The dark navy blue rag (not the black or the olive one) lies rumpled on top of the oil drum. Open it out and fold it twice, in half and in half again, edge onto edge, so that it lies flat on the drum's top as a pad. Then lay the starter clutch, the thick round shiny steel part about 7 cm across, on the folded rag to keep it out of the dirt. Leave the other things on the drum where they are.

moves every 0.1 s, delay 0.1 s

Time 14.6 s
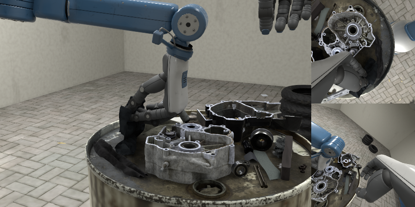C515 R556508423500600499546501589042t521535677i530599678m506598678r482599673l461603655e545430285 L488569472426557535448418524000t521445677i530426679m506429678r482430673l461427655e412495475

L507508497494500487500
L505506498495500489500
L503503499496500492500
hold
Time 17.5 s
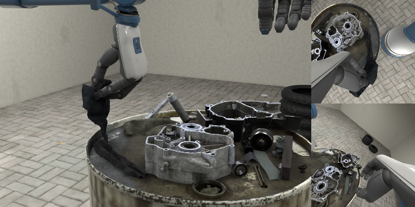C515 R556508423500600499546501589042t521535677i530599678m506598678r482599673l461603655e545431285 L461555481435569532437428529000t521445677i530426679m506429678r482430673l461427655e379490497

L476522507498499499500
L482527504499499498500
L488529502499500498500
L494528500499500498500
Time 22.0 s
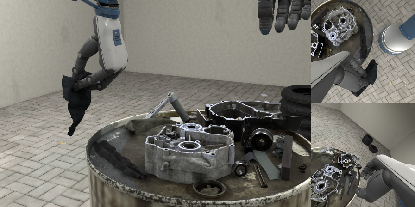C515 R556508423500600499546501589042t521535677i530599678m506598678r482599673l461603655e545431285 L448550485433567532439426528000t521445677i530426679m506429678r482430673l461427655e366483502

L498503500
hold
hold
hold
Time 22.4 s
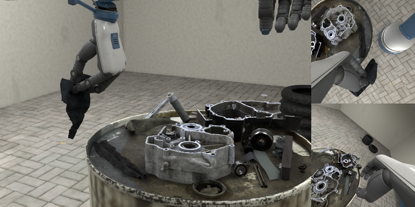C515 R556508423500600499546501589042t521535677i530599678m506598678r482599673l461603655e545431285 L448551486433567532439426528000t521445677i530426679m506429678r482430673l461427655e365484502

hold
hold
hold
hold
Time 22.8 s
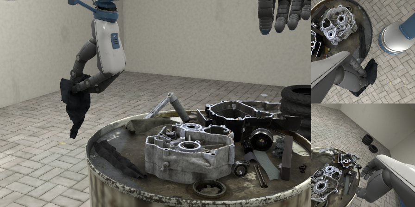C515 R556508423500600499546501589042t521535677i530599678m506598678r482599673l461603655e545431285 L447551486433567532439426528000t521445677i530426679m506429678r482430673l461427655e365484502

hold
L498503499
L498508499
L498516500499500499500e501507499
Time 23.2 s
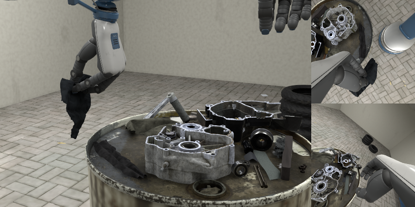C515 R556508423500600499546501589042t521535677i530599678m506598678r482599673l461603655e545431285 L448552486433567532439426528000t521445677i530426679m506429678r482430673l461427655e365484502

L499521500499500498500
L499525500499500498500
L499527499499500497500
L498527499
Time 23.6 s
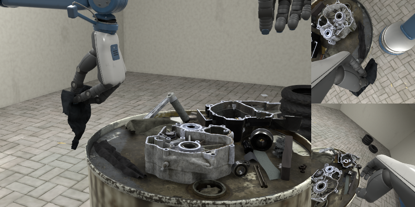C515 R556508423500600499546501589042t521535677i530599678m506598678r482599673l461603655e546431285 L448562486434568531438427529000t521445677i530426679m506429678r482430673l461427655e364490502

L499525499500500498500
L504522498499500497500
L508519495
L513513494499500497500
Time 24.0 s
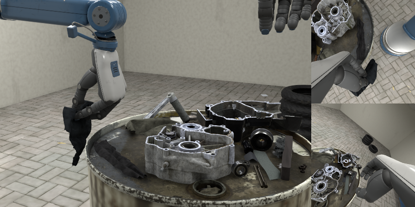C515 R556508423500600499546501589042t521535677i530599678m506598678r482599673l461603655e545431285 L449573485436571530436429530000t521445677i530426679m506429678r482430673l461427655e365496500

L516508492
L518502493500500497500
L518500492e518501494
L517499493499500498500e518500494
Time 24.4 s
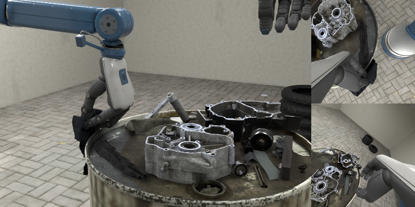C515 R556508423500600499546501589042t521535677i530599678m506598678r482599673l461603655e545431285 L455576483437572529434431531000t521445677i530426679m506429678r482430673l461427655e369498499

L517499492499501498500e516501494
L517500493499501497500e514503494
L517500493499500497500e514502494
L517500494499500497500e515503493
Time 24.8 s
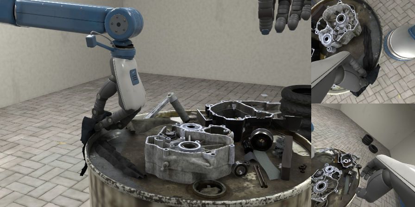C515 R556508423500600499546501589042t521535677i530599678m506598678r482599673l461603655e545431285 L463576480439574529433433532000t521445677i530426679m506429678r482430673l461427655e375498497

L516499494
L516500493499500497500
L515500493499500497500
L515500494499500497500
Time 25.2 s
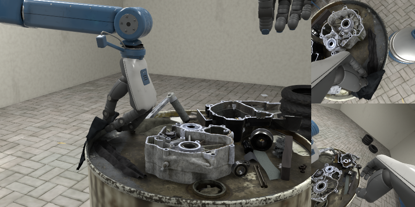C515 R556508423500600499546501589042t521535677i530599678m506598678r482599673l461603655e546430285 L471577477442576527431435533000t521445677i530426679m506429678r482430673l461427655e381499494

L514500495
L510500496500500498500
L506499497
L502499498
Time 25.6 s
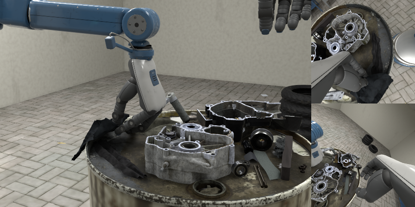C515 R556508423500600499546501589042t521535677i530599678m506598678r482599673l461603655e546430285 L478578475444578527429438533000t521445677i530426679m506429678r482430673l461427655e385500492

L500499499
hold
hold
hold
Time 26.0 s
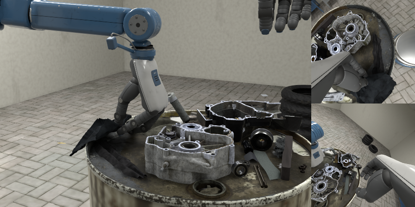C515 R556508423500600499546501589042t521535677i530599678m506598678r482599673l461603655e546430285 L478578475444579527429438533000t521445677i530426679m506429678r482430673l461427655e386500491

hold
hold
hold
L501499499499500498500
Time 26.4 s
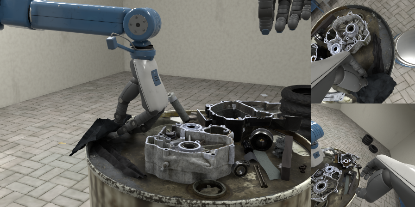C515 R556508423500600499546501589042t521535677i530599678m506598678r482599673l461603655e546430285 L479578475444579527429438533000t521445677i530426679m506429678r482430673l461427655e385500491

L504499498498500497500
L508499497498501495500
L512500496497501494500
L513501495496501492500
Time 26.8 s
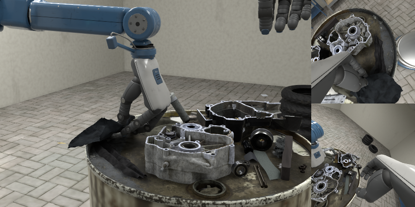C515 R556508423500600499546501589042t521535677i530599678m506598678r482599673l461603655e546430285 L482578474449582525426443535000t521445677i530426679m506429678r482430673l461427655e385501491

L513501495495501490500
L511502496494501487500
L509503497493501485500e482516504
L507503498493501485500e478517504
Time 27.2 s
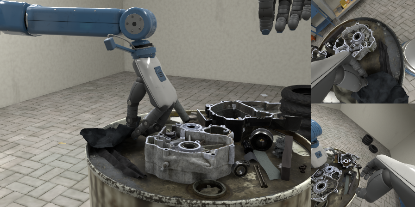C515 R556508423500600499546501589042t521535677i530599678m506598678r482599673l461603655e546430285 L489580472464592518418460541000t521445677i530426679m506429678r482430673l461427655e379507492

L506503499493501485500e478519503
L505502499494500488500
L502502499496500492500
L501499499498500495500
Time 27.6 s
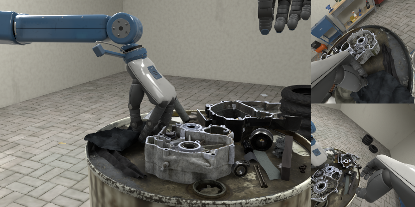C515 R556508423500600499546501589042t521535677i530599678m506598678r482599673l461603655e545431285 L492581471479597511414476544000t521445677i530426679m506429678r482430673l461427655e373512493

L499500500499500498500
L498499500
hold
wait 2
L499497500499500498500
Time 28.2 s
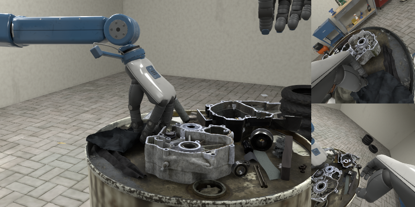C515 R556508423500600499546501589042t521535677i530599678m506598678r482599673l461603655e545431285 L493581471482598510413479545000t521445677i530426679m506429678r482430673l461427655e371514494

L499494501497500495500
L499490502495500491500
L498487502494500488500
L497486503493500486500
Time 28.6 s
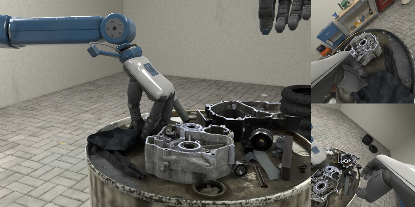C515 R556508423500600499546501589042t521535677i530599678m506598678r482599673l461603655e545431285 L494579471491599505412489546000t521445677i530426679m506429678r482430673l461427655e364517494

L496485504492500485500
L495487505492500485500
L494488505492500485500
L492491506493499486500e473519495
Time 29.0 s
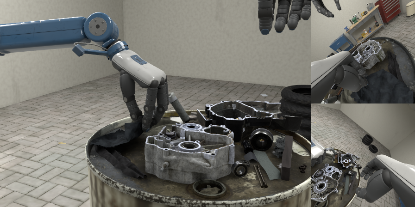C515 R556508423500600499546501589042t521535677i530599678m506598678r482599673l461603655e545431285 L493573472511599495412512546000t521445677i530426679m506429678r482430673l461427655e351525494

L489495506493499488500e475518494
L487499506494500490500
L486503506495500492500
L487504506496500493500
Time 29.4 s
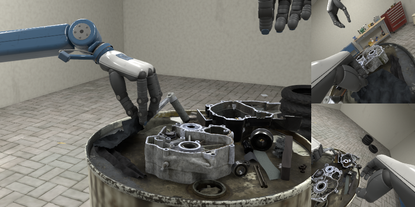C515 R556508423500600499546501589042t521535677i530599678m506598678r482599673l461603655e546431285 L490571475528595487416531544000t521445677i530426679m506429678r482430673l461427655e340532491

L488503506496500493500
L490502504497500495500
L492502502498500497500
L496500501
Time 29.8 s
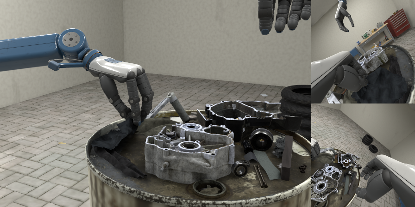C515 R556508423500600499546501589042t521535677i530599678m506598678r482599673l461603655e546431285 L486572477536592482418540542000t521445677i530426679m506429678r482430673l461427655e334537489

hold
hold
hold
hold
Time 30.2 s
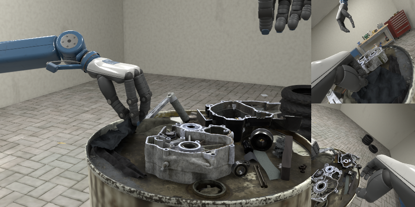C515 R556508423500600499546501589042t521535677i530599678m506598678r482599673l461603655e546431285 L486573477536591482419541542000t521445677i530426679m506429678r482430673l461427655e334537488

hold
L499499499
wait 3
L497499500
L495500500500500499500
L492502502499500498500
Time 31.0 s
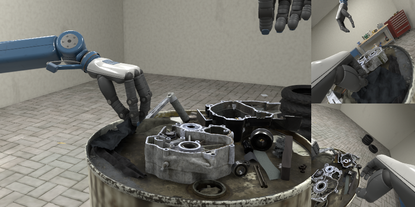C515 R556508423500600499546501589042t521535677i530599678m506598678r482599673l461603655e546431285 L486573477536591482419540542000t521445677i530426679m506429678r482430673l461427655e334537488

L489504503
L488504504
L488504504500500499500
L489505503500500500500
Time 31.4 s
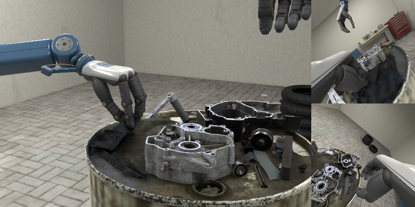C515 R556508423500600499546501589042t521535677i530599678m506598678r482599673l461603655e546431285 L482574478538591481419542541000t521445677i530426679m506429678r482430673l461427655e330539487

L490506502501500502500
L492505502501501503500
L493505502502500503500e501494504
L494504502501500503500e501494504
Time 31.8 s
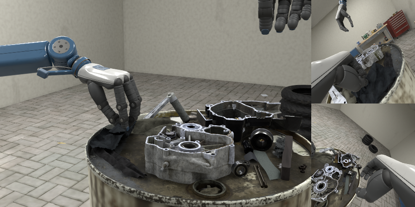C515 R556508423500600499546501589042t521535677i530599678m506598678r482599673l461603655e546431285 L479577479536592482419540542000t521445677i530426679m506429678r482430673l461427655e327539487

L495502501501500502500
hold
hold
hold
L497499500501500501500
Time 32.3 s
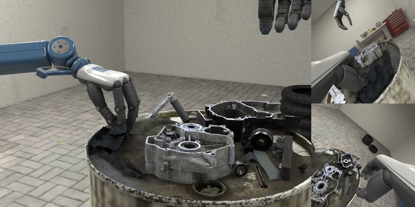C515 R556508423500600499546501589042t521535677i530599678m506598678r482599673l461603655e546431285 L477579480533593483418537543000t521445677i530426679m506429678r482430673l461427655e327537488

L495500500502499503500
L493500501503498505500
L492501502503498507500
L492502502504498509500
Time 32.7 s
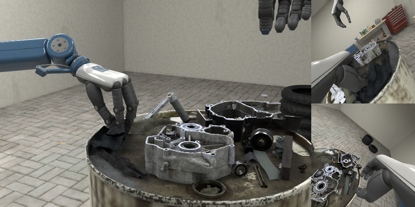C515 R556508423500600499546501589042t521535677i530599678m506598678r482599673l461603655e546431285 L475579481529595486415532542000t521445677i530426679m506429678r482430673l461427655e326535489

L493504501505498510500
L495505500505499510500
L497506499505499509500
L498505499504499507500
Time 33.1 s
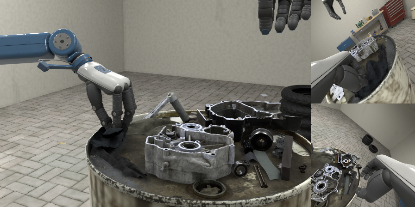C515 R556508423500600499546501589042t521535677i530599678m506598678r482599673l461603655e546431285 L473582482515599493411517541000t521445677i530426679m506429678r482430673l461427655e328530493

L498503499502499504500
L497501499501500502500
hold
hold
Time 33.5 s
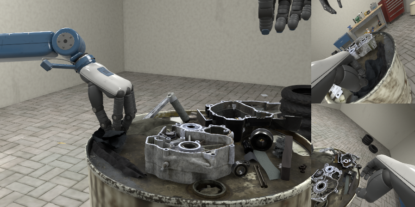C515 R556508423500600499546501589042t521535677i530599678m506598678r482599673l461603655e546431285 L472583482510599496409510541000t521445677i530426679m506429678r482430673l461427655e331528494

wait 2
L499501500
L499503500
L499504499
L499505499
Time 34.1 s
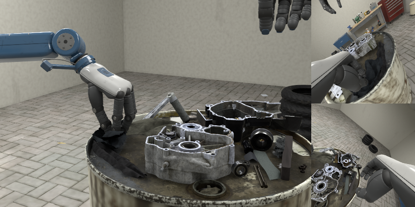C515 R556508423500600499546501589042t521535677i530599678m506598678r482599673l461603655e546431285 L472584482510599496410510541000t521445677i530426679m506429678r482430673l461427655e331528494

L499499499
hold
L499499500
hold
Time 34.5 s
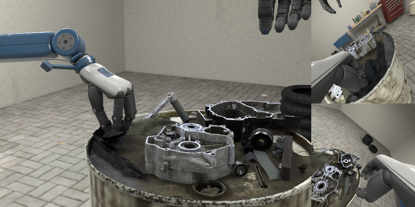C515 R556508423500600499546501589042t521535677i530599678m506598678r482599673l461603655e546431285 L472584482510599496409510541000t521445677i530426679m506429678r482430673l461427655e331528494

hold
hold
hold
L500500499
L501500498
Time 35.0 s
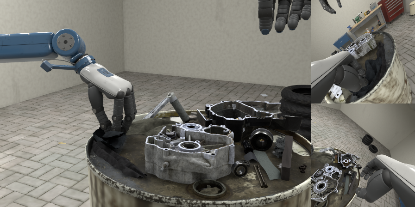C515 R556508423500600499546501589042t521535677i530599678m506598678r482599673l461603655e546431285 L472584482510599496410510541000t521445677i530426679m506429678r482430673l461427655e331528494

L503500497
L507500495
L510499494500500501500
L511499493
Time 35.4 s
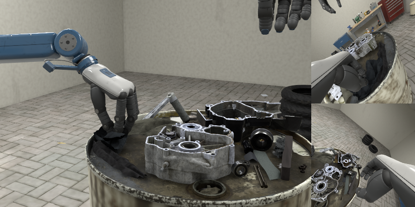C515 R556508423500600499546501589042t521535677i530599678m506598678r482599673l461603655e546431285 L475584480509600496409510541000t521445677i530426679m506429678r482430673l461427655e335528493

L511499494
L511499493501500500500
L510499493
L510499494501499501500
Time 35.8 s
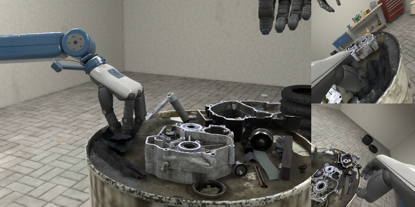C515 R556508423500600499546501589042t521535677i530599678m506598678r482599673l461603655e546431285 L479584478508600496409509541000t521445677i530426679m506429678r482430673l461427655e339529493

L511499494
L512499493
L511499493500500500500
L510499493
